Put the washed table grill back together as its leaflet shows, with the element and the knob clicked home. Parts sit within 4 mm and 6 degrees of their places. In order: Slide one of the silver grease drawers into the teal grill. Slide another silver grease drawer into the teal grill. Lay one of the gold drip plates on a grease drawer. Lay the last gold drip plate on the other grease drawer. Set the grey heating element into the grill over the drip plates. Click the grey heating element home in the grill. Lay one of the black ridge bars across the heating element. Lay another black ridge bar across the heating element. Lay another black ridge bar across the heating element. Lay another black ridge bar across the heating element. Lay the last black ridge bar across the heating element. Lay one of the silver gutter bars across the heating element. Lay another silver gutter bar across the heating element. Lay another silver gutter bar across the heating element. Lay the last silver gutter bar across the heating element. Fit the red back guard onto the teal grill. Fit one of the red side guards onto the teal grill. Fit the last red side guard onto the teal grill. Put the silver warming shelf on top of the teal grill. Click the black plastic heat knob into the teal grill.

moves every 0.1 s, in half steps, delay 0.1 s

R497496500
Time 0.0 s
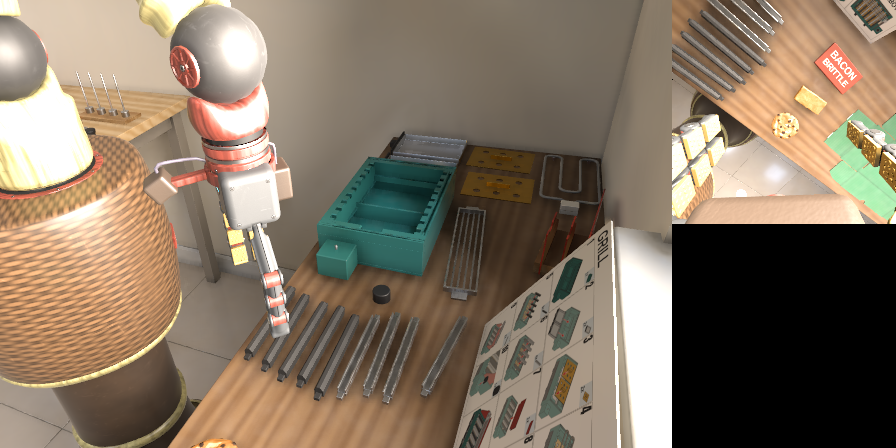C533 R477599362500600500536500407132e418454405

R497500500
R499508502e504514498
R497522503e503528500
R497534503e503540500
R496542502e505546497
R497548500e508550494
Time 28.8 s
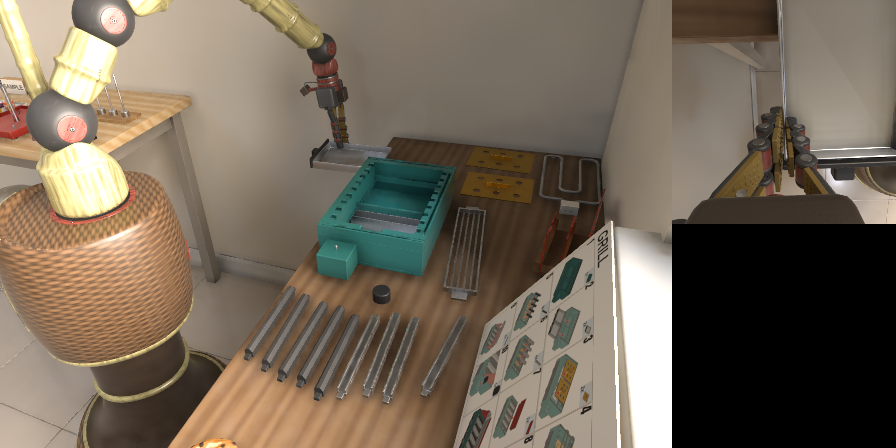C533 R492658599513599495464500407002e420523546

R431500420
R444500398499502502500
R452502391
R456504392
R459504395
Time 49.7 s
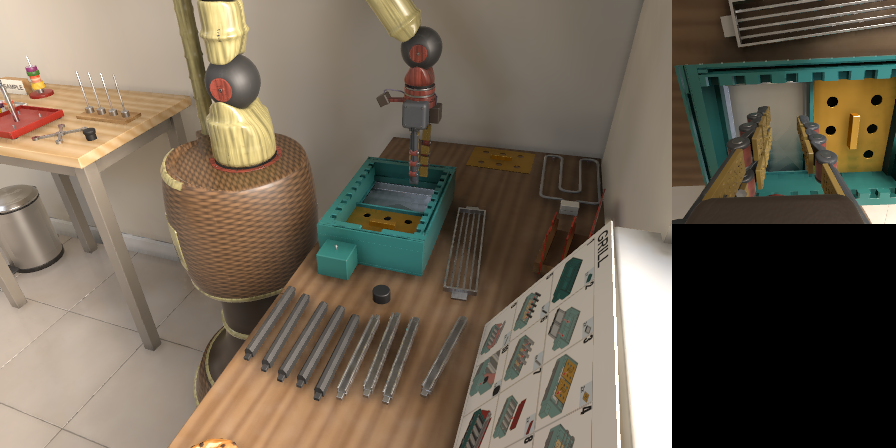C533 R546638510500600500462499408030e478493529

R581502587
R583502585
R583502585501502498500
R581500584
R581500587
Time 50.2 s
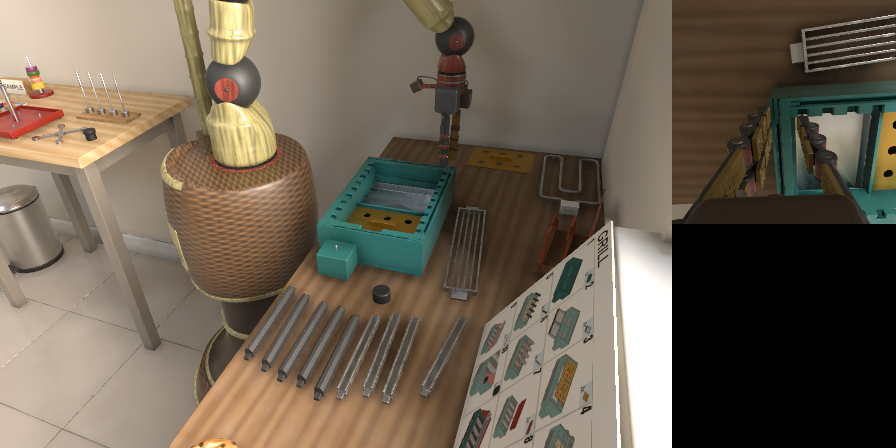C533 R566639532499600499461499408030e492498537

R580502586504502498500
R581502587
R581502584
R581502584
R581504584500502497500
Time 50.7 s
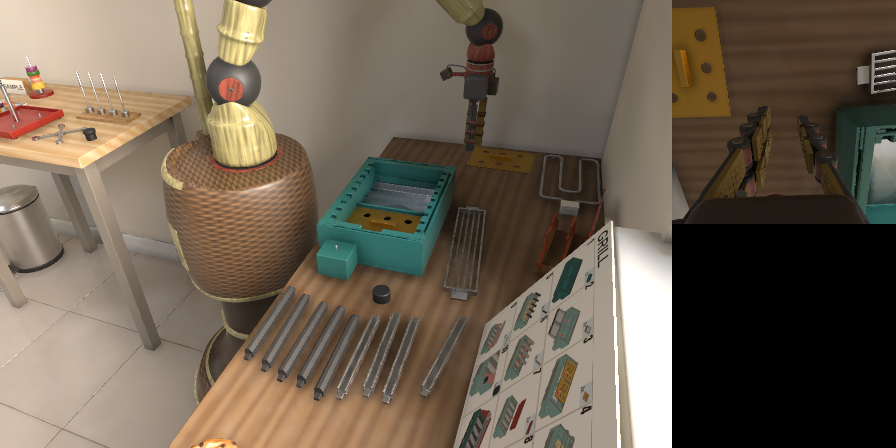C533 R587640553499600500460500409030e506507546

R581506584
R580514583
R575526579
R567546570
R556560558
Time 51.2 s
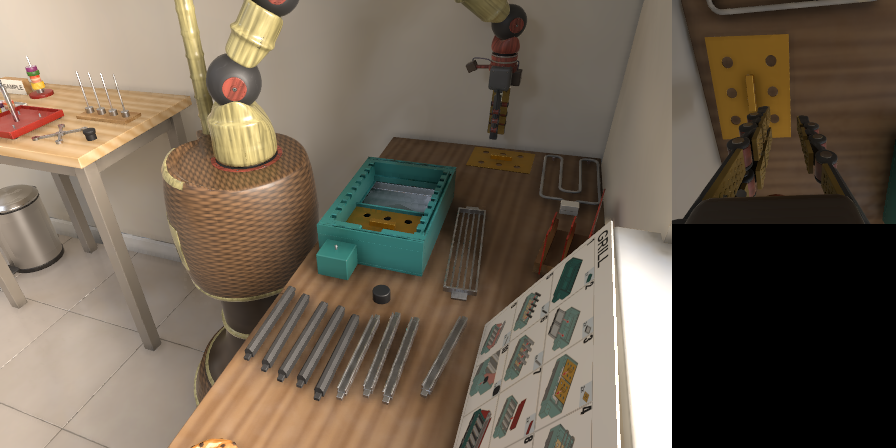C533 R607644574499600500459499409030e520523557

R534564538
R515554517
R502530501
hold
hold
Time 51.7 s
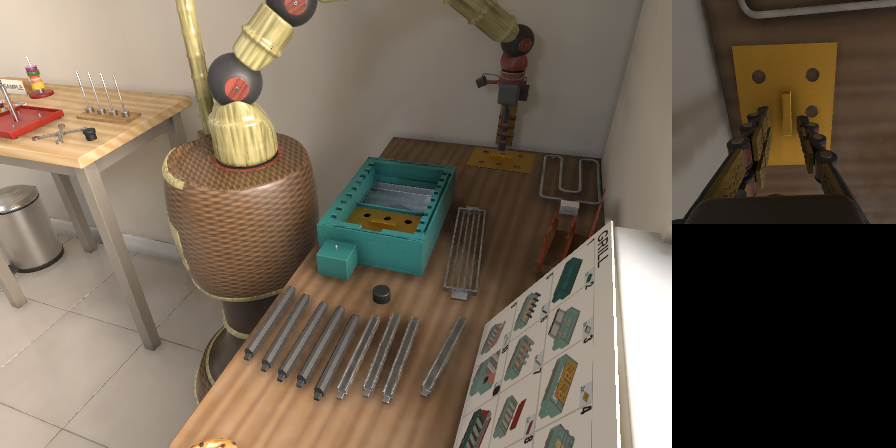C533 R614657581500600500459500409030e526532560

hold
hold
hold
hold
R498498496
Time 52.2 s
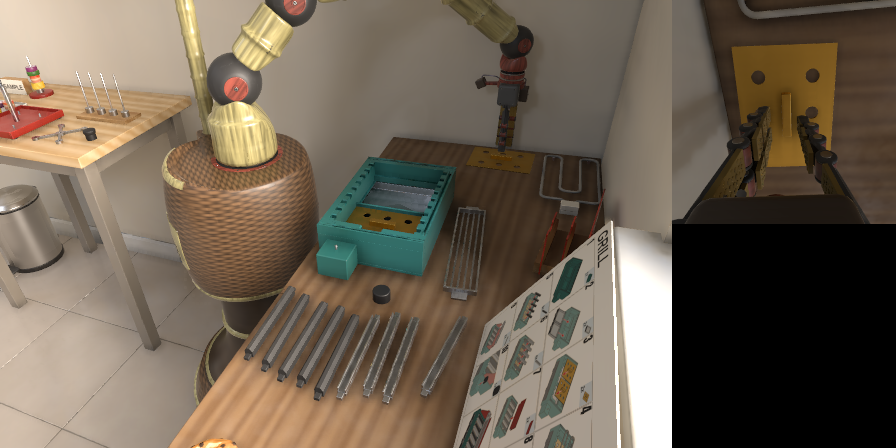C533 R614657581500600500459500409030e526532560

hold
hold
hold
R497512497
R497530495502502501500
R495540496
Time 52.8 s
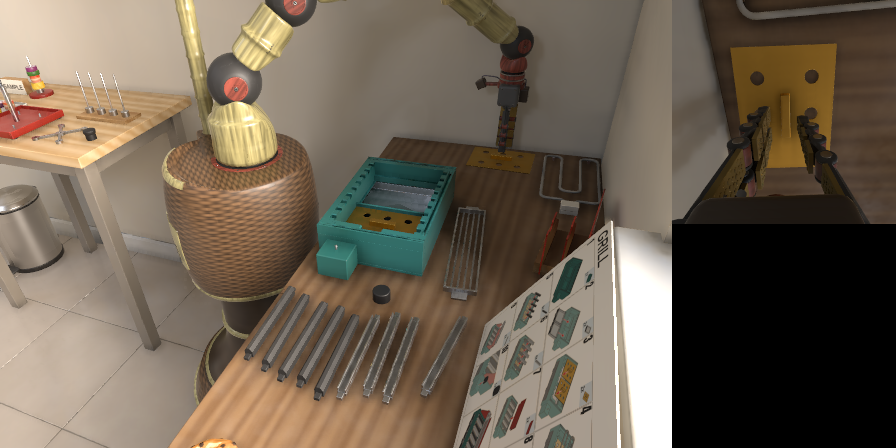C533 R614659580500600500459500409030e527534560

R500532497500500500470
R498518499
hold
R497498500
hold
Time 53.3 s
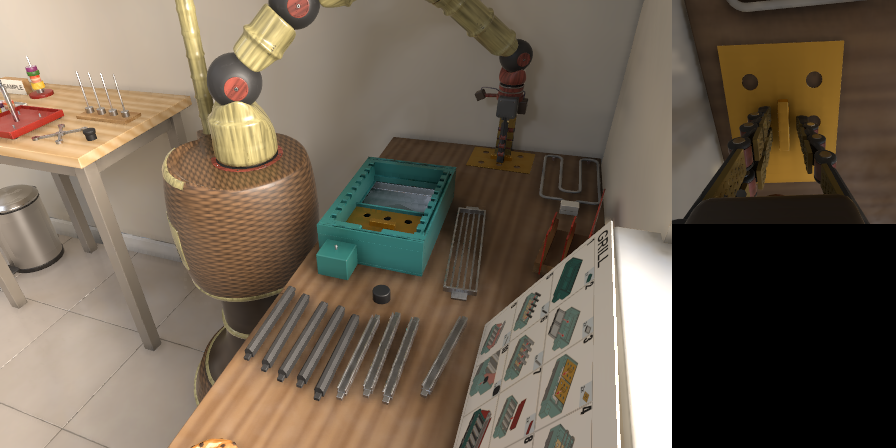C533 R614665580500600500458500409023e529536560

hold
hold
hold
hold
R497470497
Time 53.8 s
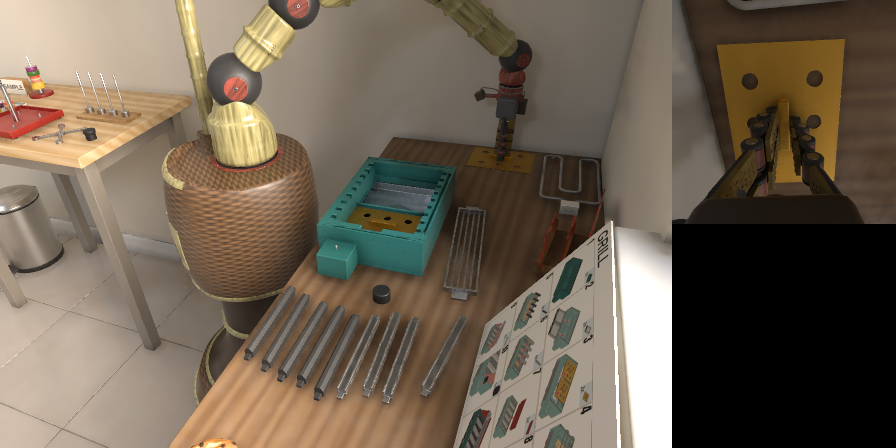C533 R614666580500600500458500409011e529537560

R491442492
R477412481501500498500
R457404467
R438410452
R424428441
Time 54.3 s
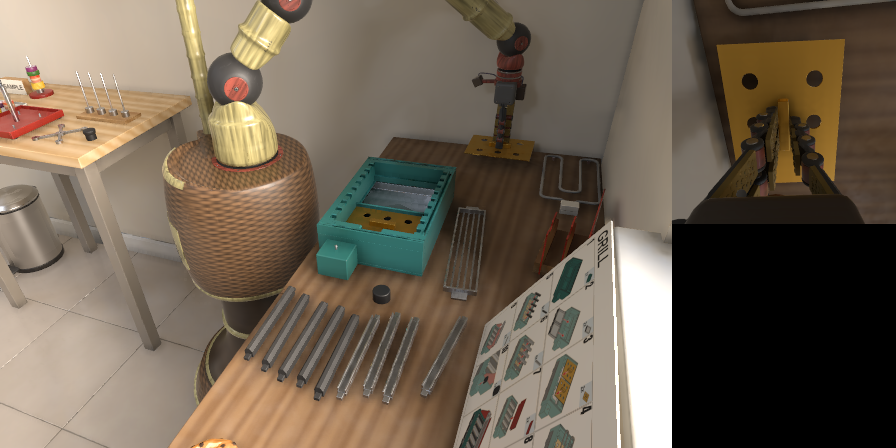C533 R608649576501600501458501409011e518521555

R415450433499498502500
R412460431
R406472429
R404480427500498503500
R403486426
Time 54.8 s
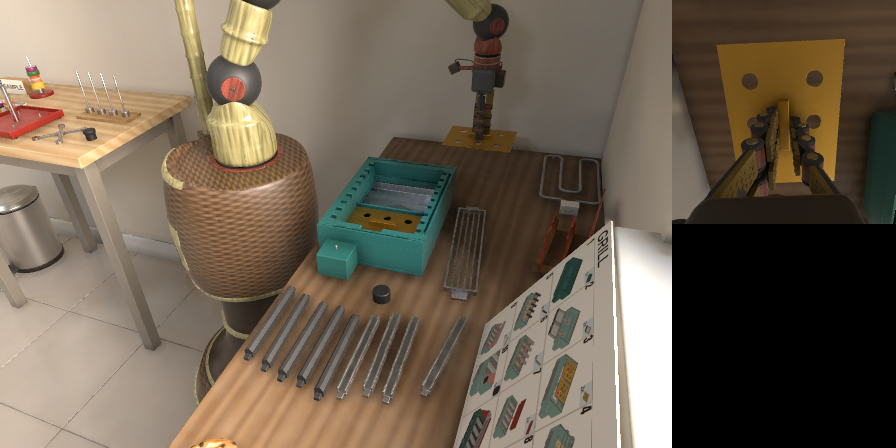C533 R587639559501600501459501409011e501504546

R406486426499498502500
R403490426
R404488427499498502500
R404490427
R404490427499498502500
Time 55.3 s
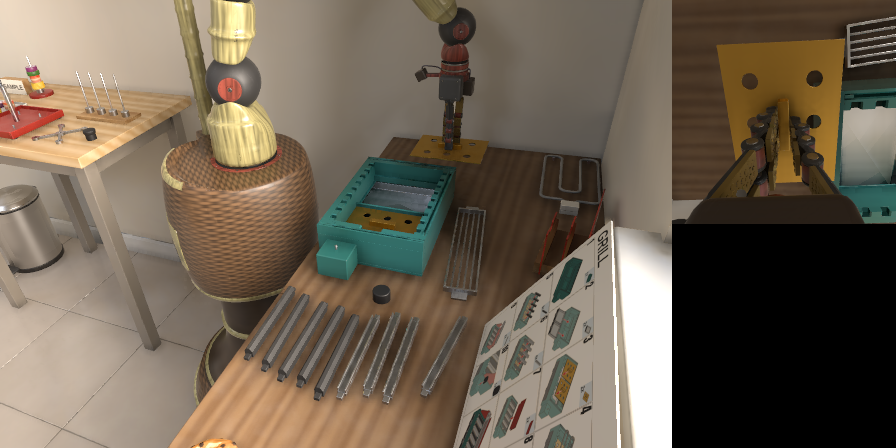C533 R563637540501600501461502408011e484495538

R404490427
R404490427
R406494429
R412502434497498503500e459484484
R435516453e486494489
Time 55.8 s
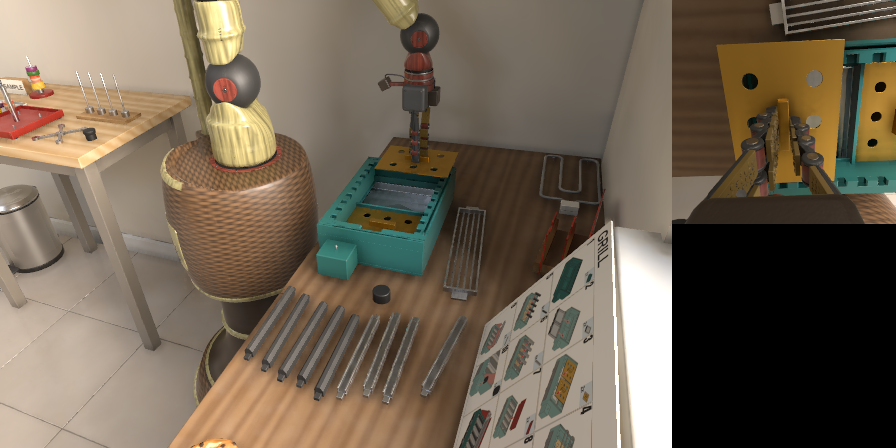C533 R539635522501600502462502408011e468489532

R465524474e509504492
R485522490499500502500e515508494
hold
hold
hold
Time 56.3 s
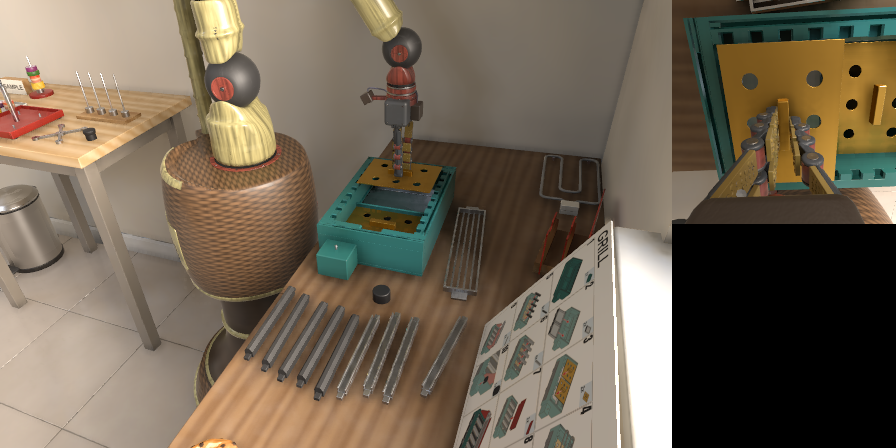C533 R533640517500600501462500407011e468489531

hold
hold
hold
R499496502
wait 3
R498504499
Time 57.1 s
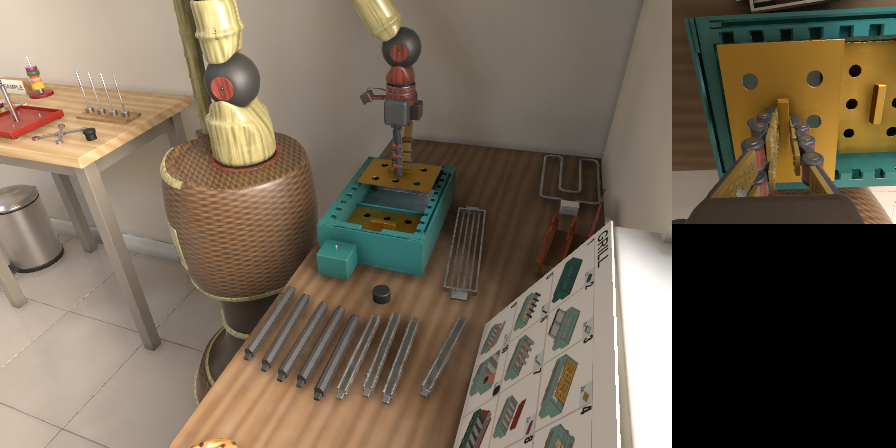C533 R533640517500600501462501407011e468489531

R498512499
R498518499
R500518500
R499524502
R497530500
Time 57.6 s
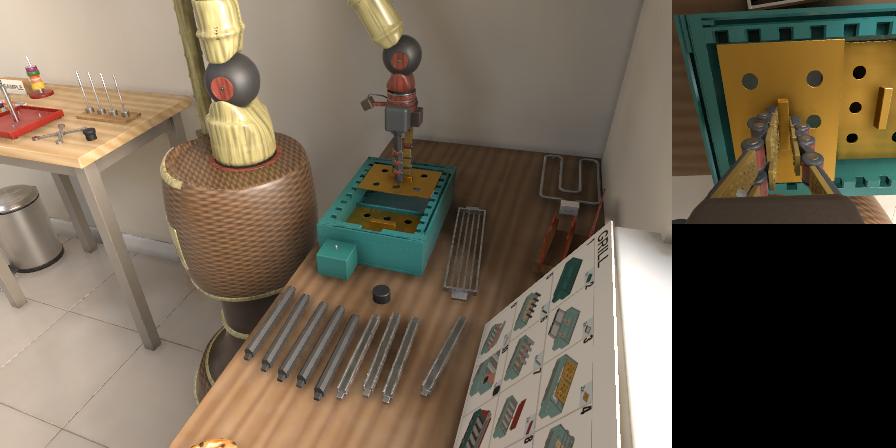C533 R533645517500600501462501407011e473492530

R497540500
R497544500
R496538502
R497526500498500499510
R497512500
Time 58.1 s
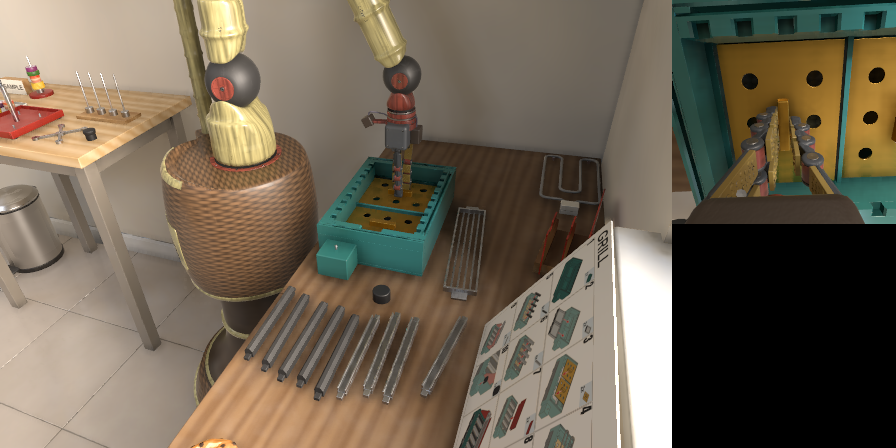C533 R533655517500600500462500407011e480496528

hold
hold
hold
hold
hold
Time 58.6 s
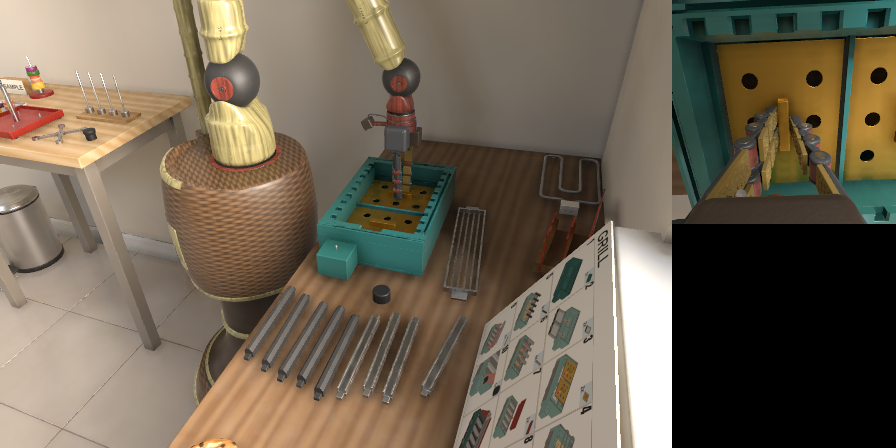C533 R533655517500600500462500407020e481497528

hold
R500474500500504500500
R504446501500510500540
R525422505500522500540
R546418509500534500540
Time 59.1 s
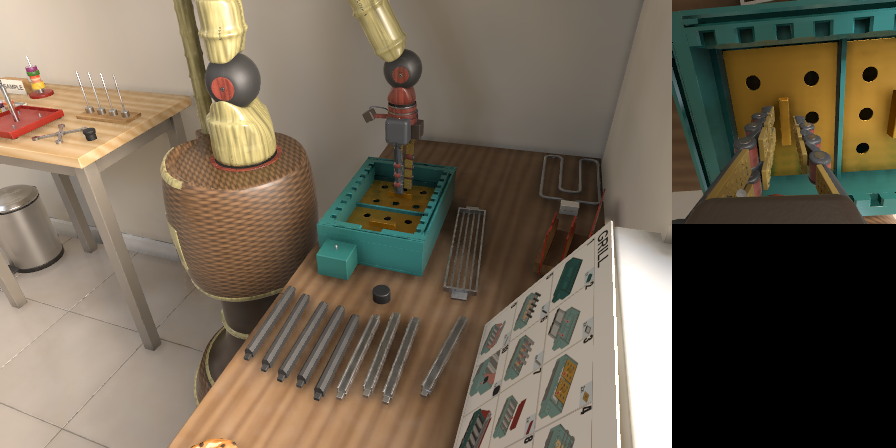C533 R535647517500600500456500410021e475493530

R580434513500540500540
R601458515502542501540
R611484516502540501540
R614496515500540500535
R611506516500540497500
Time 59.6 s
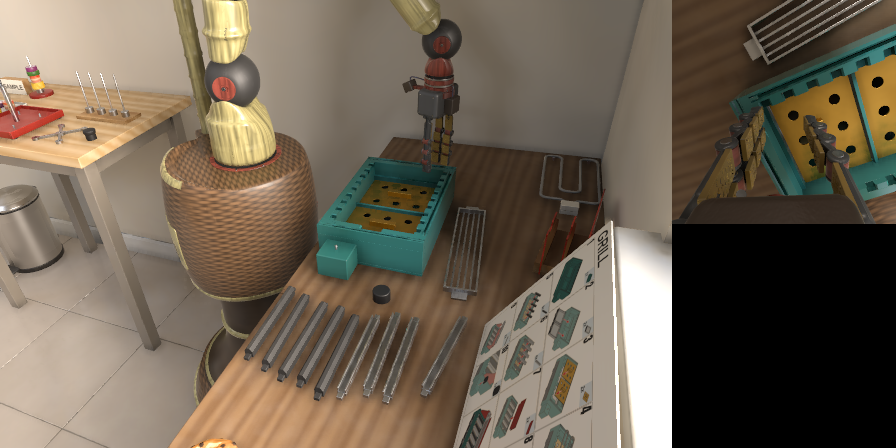C533 R560638521499600500427499431054e486495531

R610510517500542497500
R609512519501542498500
R611512518500540497500
R611516518500540497500
R611514518500540497500
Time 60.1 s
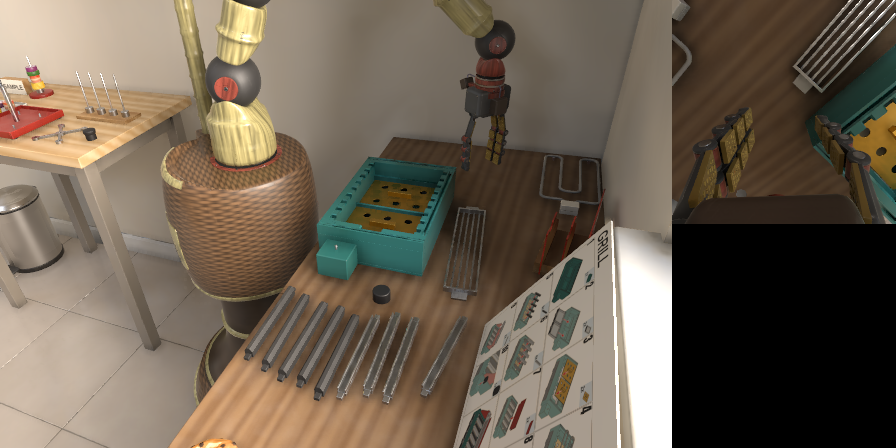C533 R588642525499600500408499462072e506508532

R610514517500540497500
R610514517500540497500
R610514517500540497500
R611514518501540496500
R611514518501540496500
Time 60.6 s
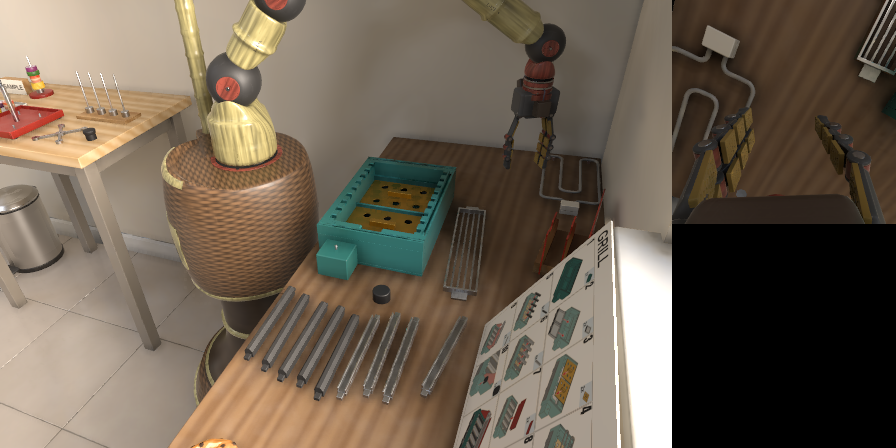C533 R617646529499600500400499496072e525526534

R610514517500540497500
R603516516500538497500
R598518515500536497500
R575526512500532497500
R549532509500528497500
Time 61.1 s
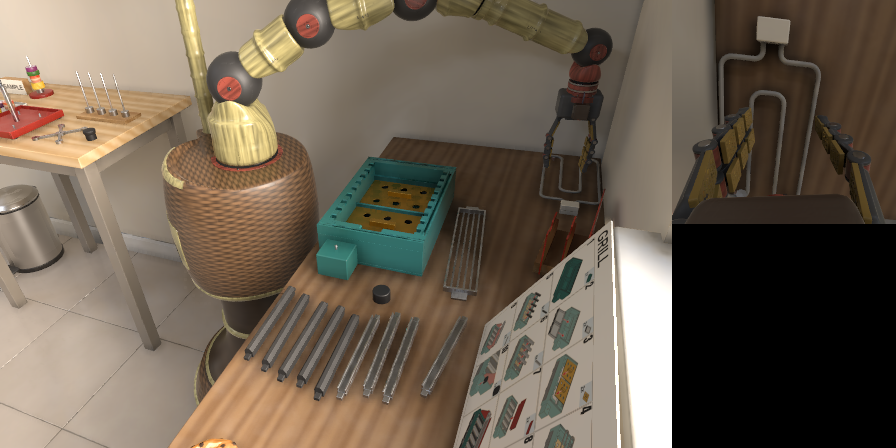C533 R643652533499600500404499529072e541552536

R520526504500520497500
hold
R497496500
hold
hold
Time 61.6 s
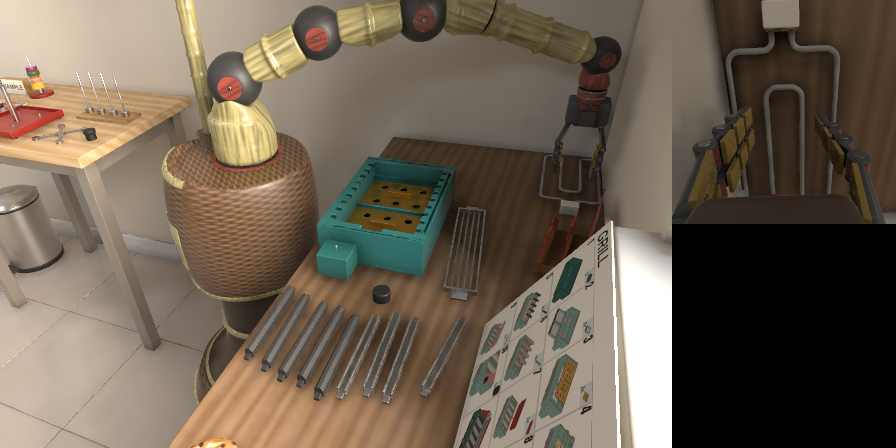C533 R646655534500600500407500537072e543558536

hold
R496512499
R496526499
R493536499
R496532502
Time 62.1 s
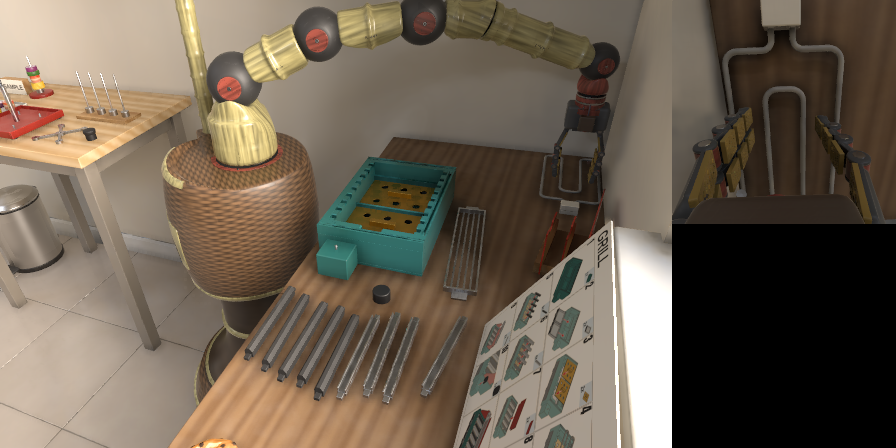C533 R646660534500600500407500537072e544561536

R496526502
R496522502500500497474
R497512500
R494504501
R497498500
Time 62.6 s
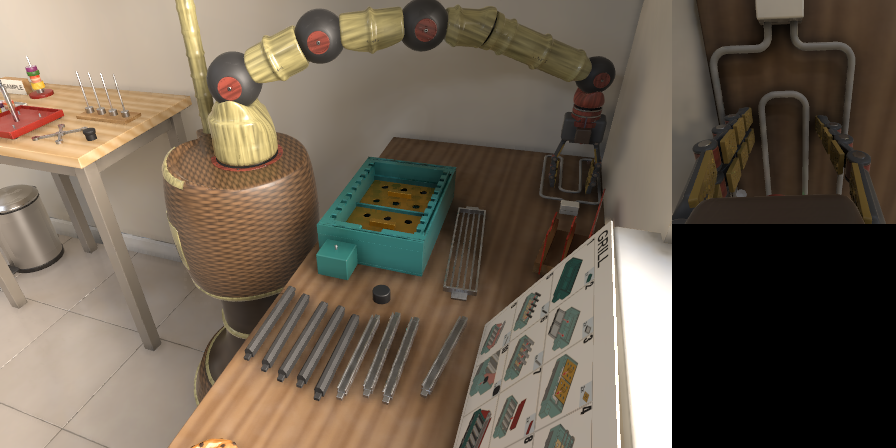C533 R646666534501600500407501537070e544563536

hold
hold
R497496500500500500500
hold
hold
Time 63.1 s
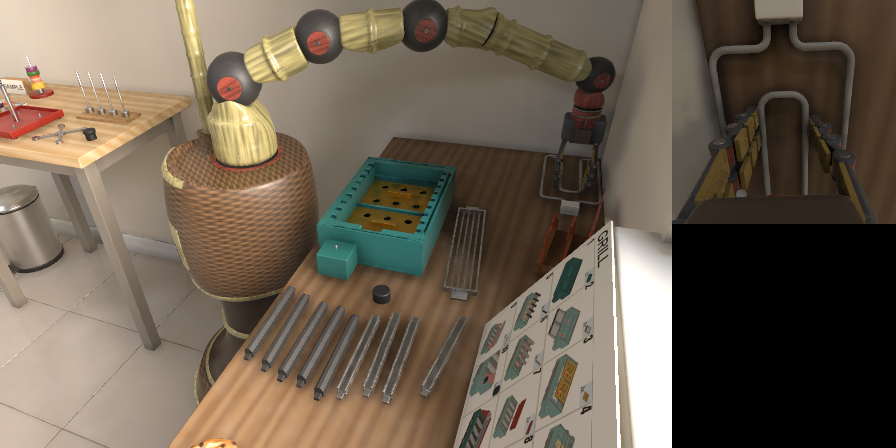C533 R646666534501600500407501537053e545563536

hold
R493470499500500500490
R488442498
R472410493
R447400486
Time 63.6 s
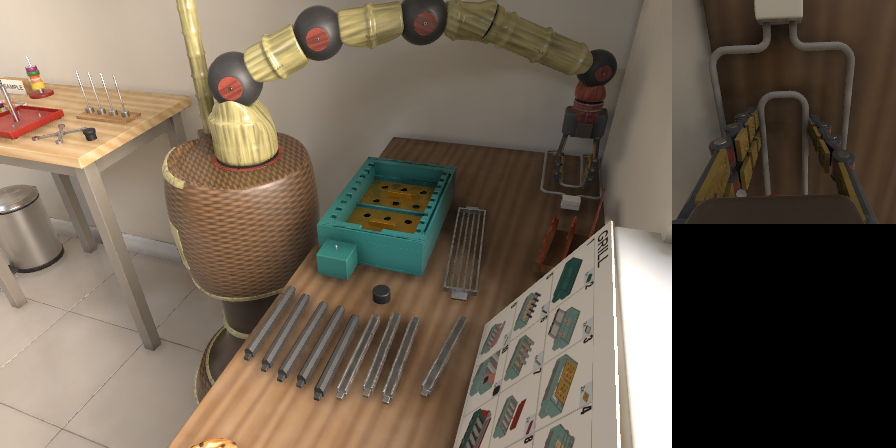C533 R644658533501600500407501537053e542555536

R422408478
R406424473
R394448468
R390460467
R386472466
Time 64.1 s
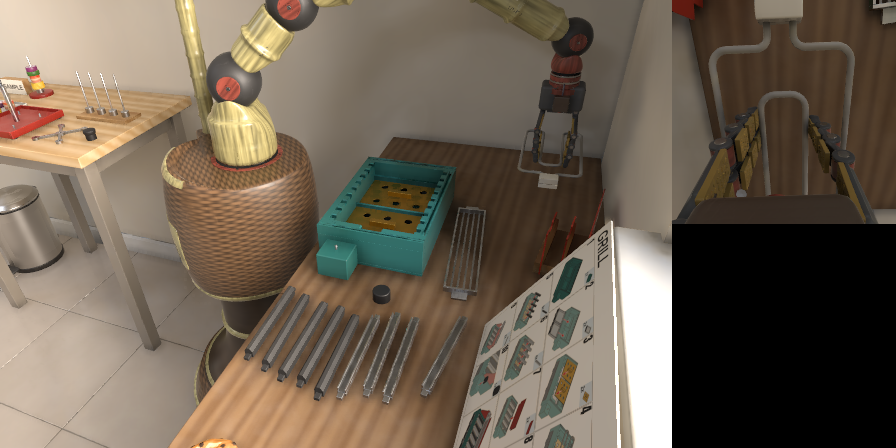C533 R621641526502600500407502537053e525525532

R386478466
R384484465
R384488465
R384490465
R384492465
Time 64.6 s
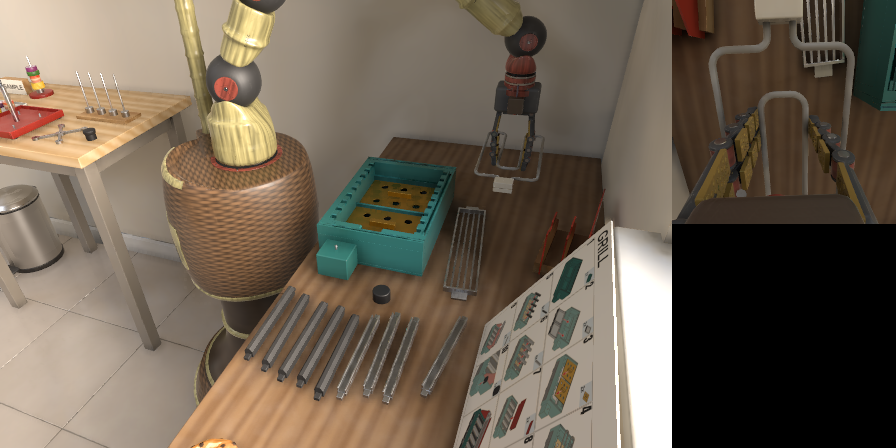C533 R593638517502600500407501537053e506508529

R384490465
R383490464
R385490463
R384492465
R385490463
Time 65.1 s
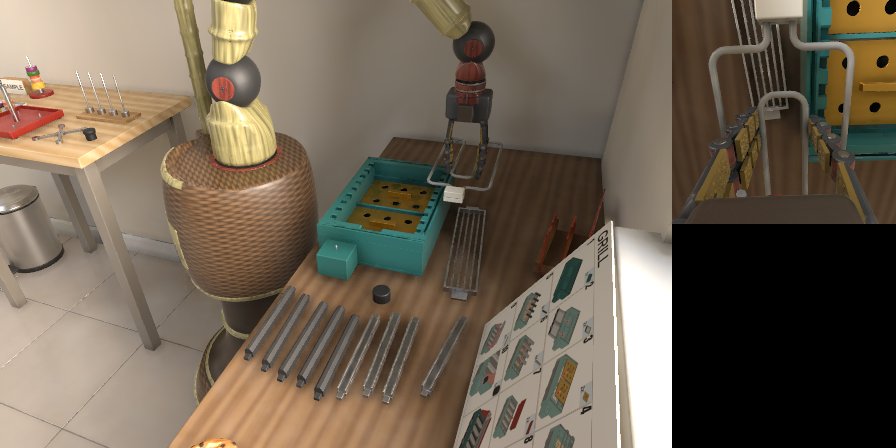C533 R564637507502600501407501537053e487497526

R384490465
R384490465
R384492465
R388496466
R396502467
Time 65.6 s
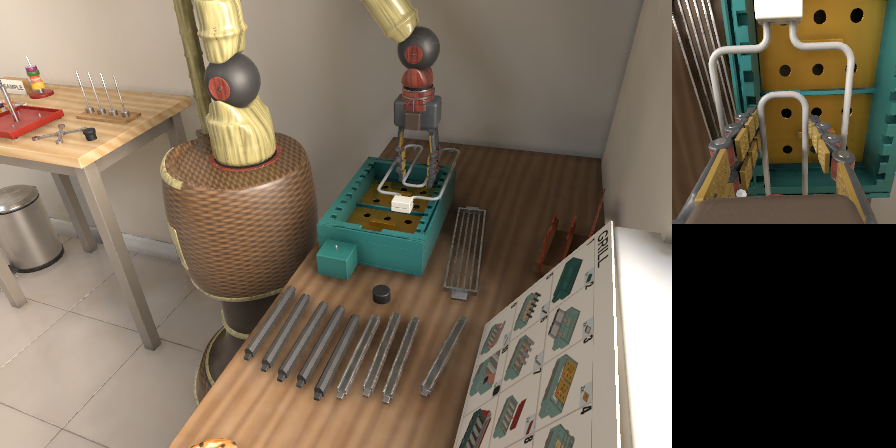C533 R535636498502600501407501537053e468490525

R424516477
R456524487
R485520496
R496506499
hold
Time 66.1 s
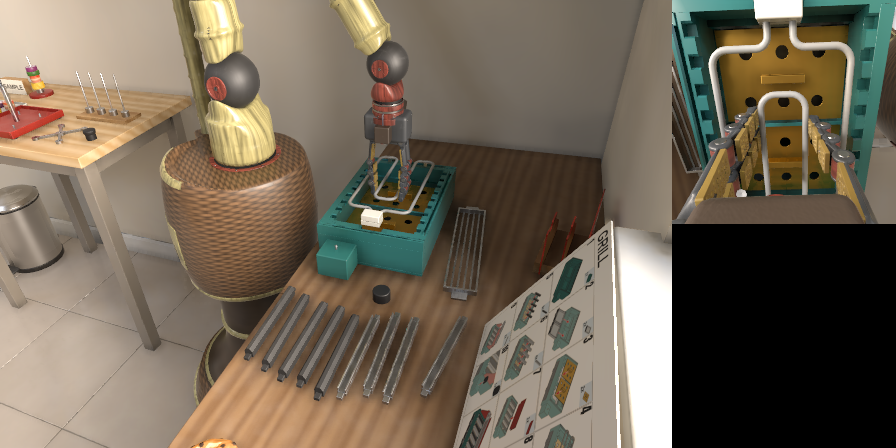C533 R525641495500600500407500537053e466490524

hold
hold
hold
R500504500498502499500
R499512502
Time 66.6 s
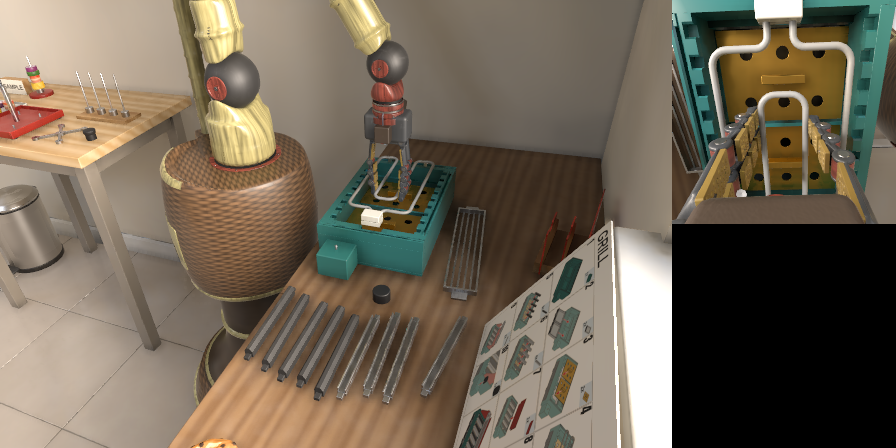C533 R525641495501600500407501537053e465490524

R496516502
R497518500
R497526500
R497536500
R496534502
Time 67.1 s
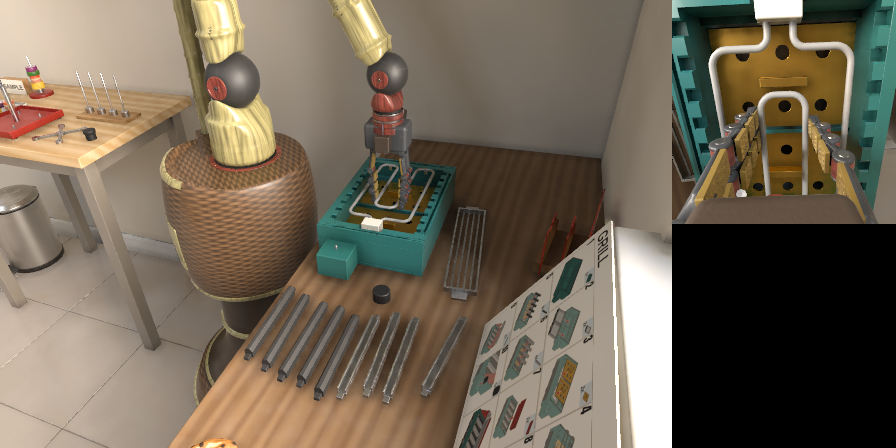C533 R525648495501600500407501538053e471493521

R499524502500500500512
R499510502
hold
hold
hold
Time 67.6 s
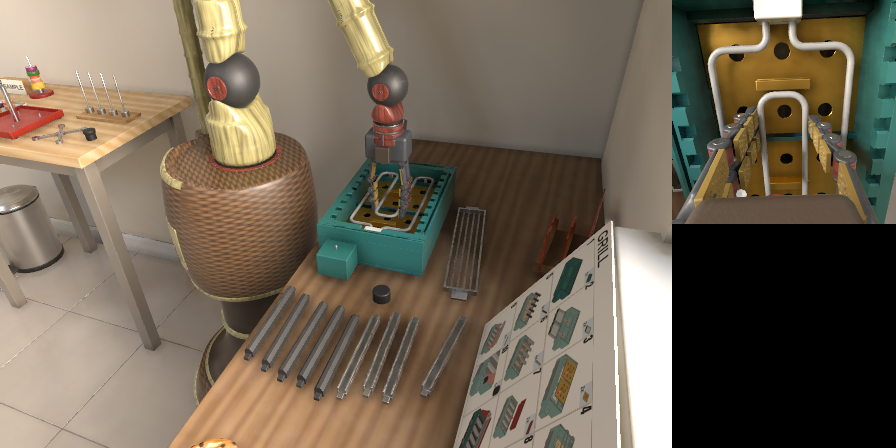C533 R525652495501600500407501538061e473495520

hold
hold
hold
R496472499
R492450491500500500460
R482442462498500499460
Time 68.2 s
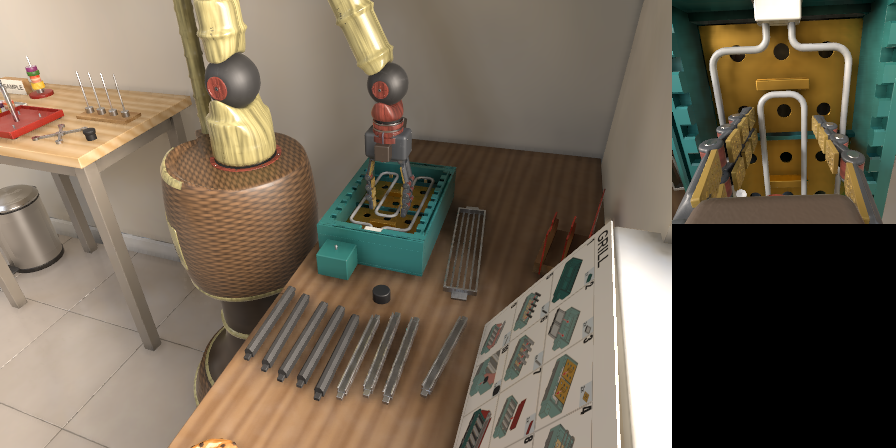C533 R524648494501600500407501538065e470493522

R469454431500500500460
R460472406
R458488399499500502460
R463502416499500502460
R474506440499500502465
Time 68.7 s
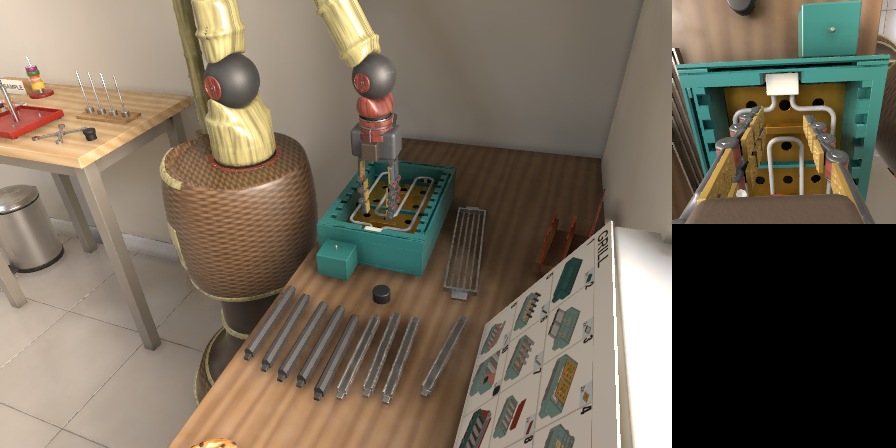C533 R516642473501600501407501538036e464492515

R484504469
hold
hold
hold
hold
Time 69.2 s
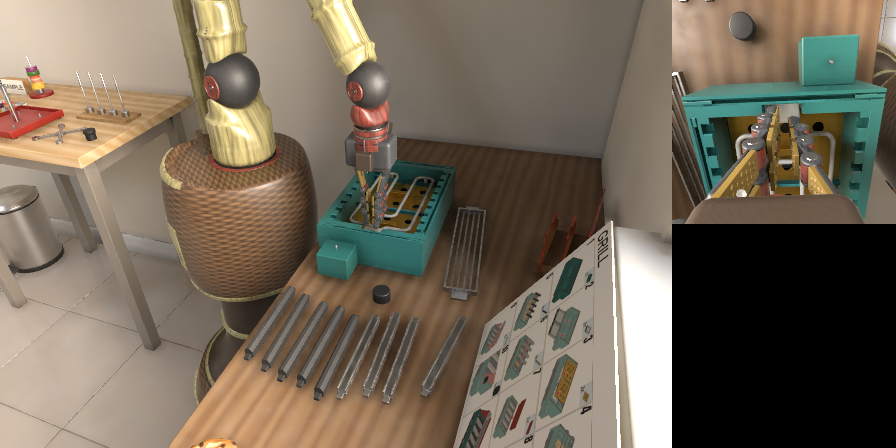C533 R514643469501600500407501538009e465492513

hold
hold
R497504500500498500500
R499510502
R499514502
R499514502
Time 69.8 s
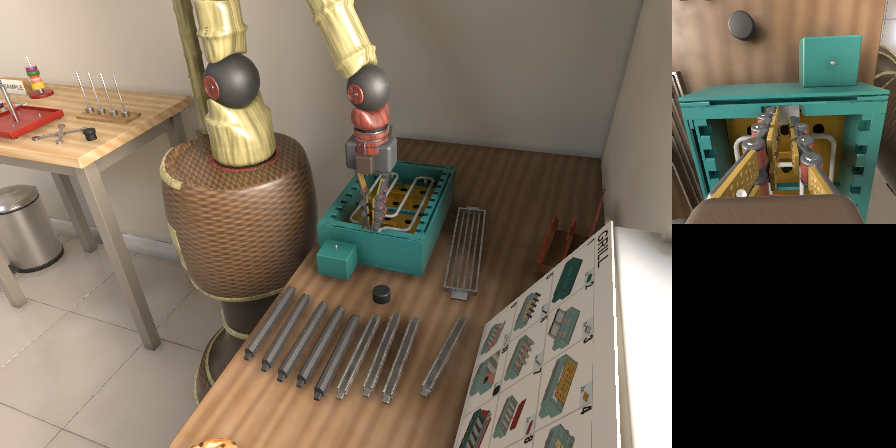C533 R514645469501600500407500537009e466493512

R496516502
R496516502
R496520502
R497526500500500500500
R497532500
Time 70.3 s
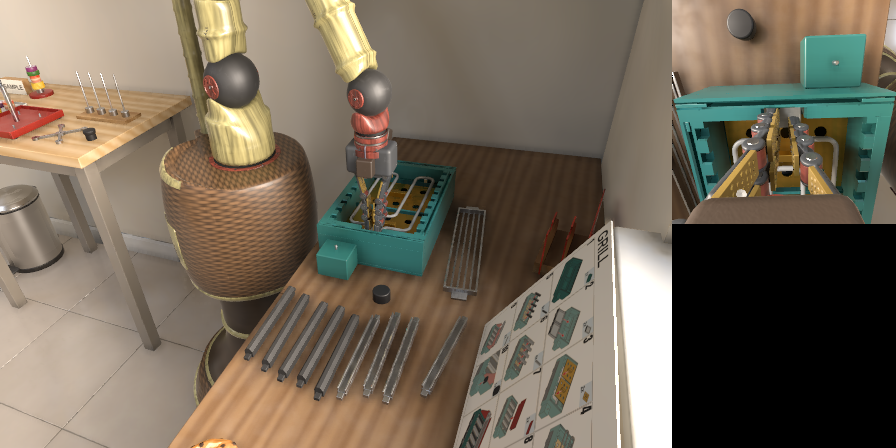C533 R514646469501600499407501537009e467494511

R497536500
R497536500
hold
hold
R497526500
R497518500
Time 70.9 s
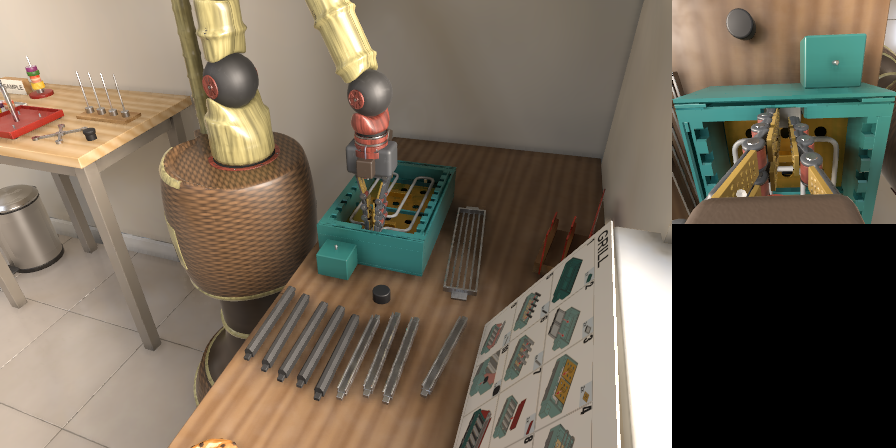C533 R514647469501600499407501537009e468494511

R497508500
R497498500
R496476499
R491456495498500499516
R468448479
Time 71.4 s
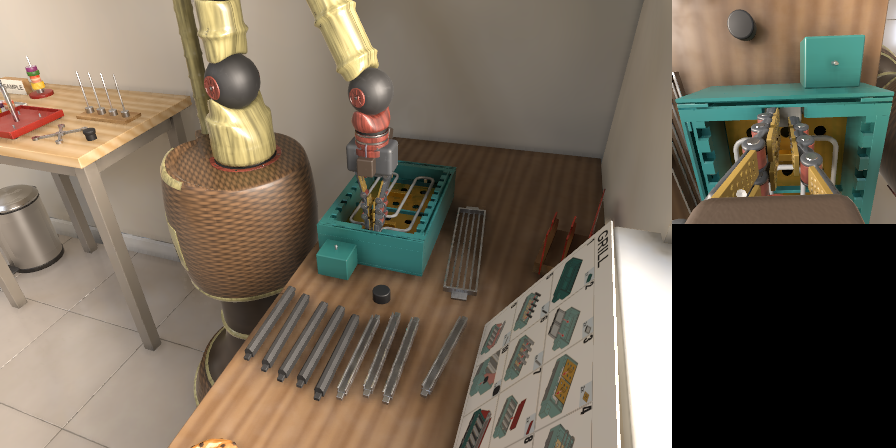C533 R514642469500600500407501537009e465493513

R444458457
R424484441500498500500
R417506430
R414520428
R414524428
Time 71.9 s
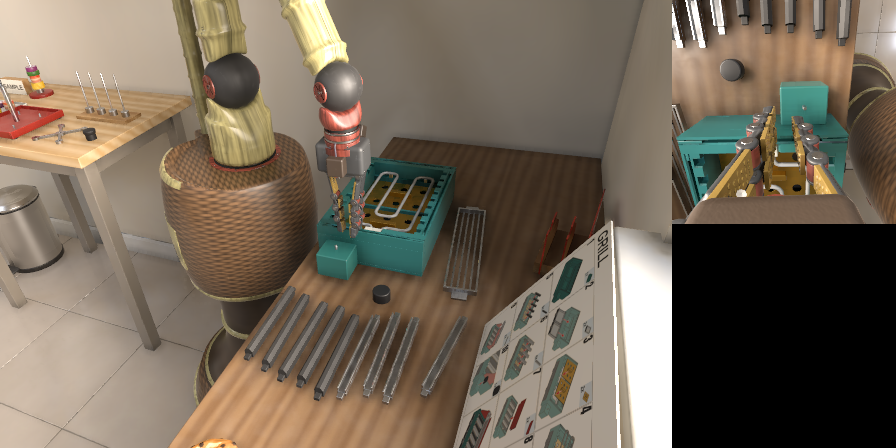C533 R497640454501600500407501536026e457491509

R413524429
R412524428499498502500
R412524428
R413524429
R415526431
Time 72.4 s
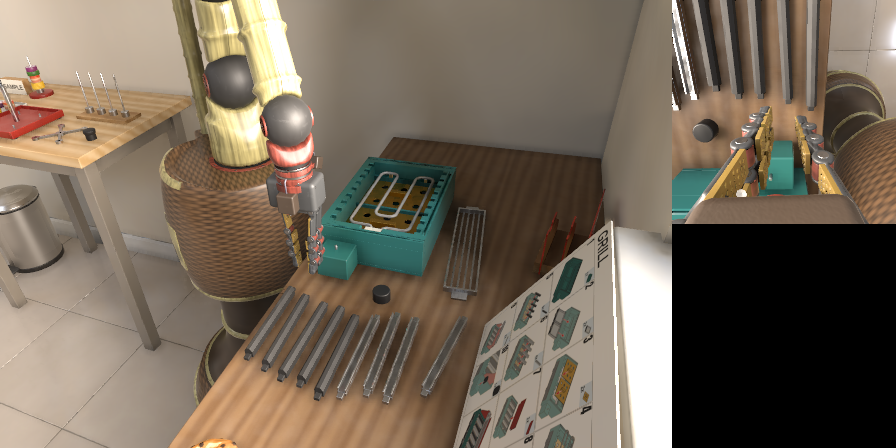C533 R476647436502600500406501535025e452495496

R421532436
R441536452
R465536474
R486522489
hold
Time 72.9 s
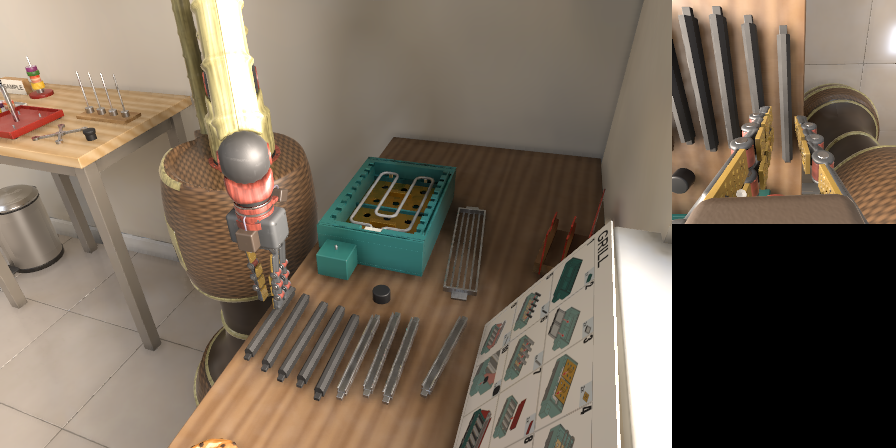C533 R463655425501600500406501535025e449501485

hold
R500498503
hold
hold
hold
R500498503
